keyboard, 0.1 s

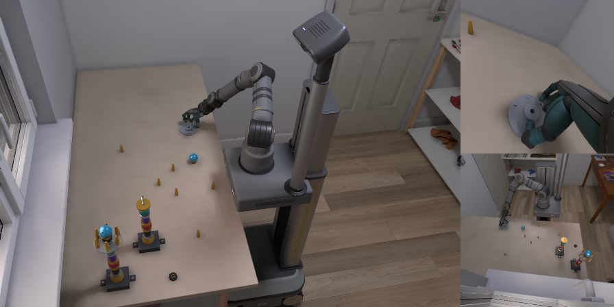R -128 1419 1621, -17 96 -21, -77 0 64, 28, tips 13 11 90, 13 67 91, 5 37 63. Base. Camera 1453, 3 70 71, 100 -5 0

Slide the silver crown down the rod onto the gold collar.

> a1 f8
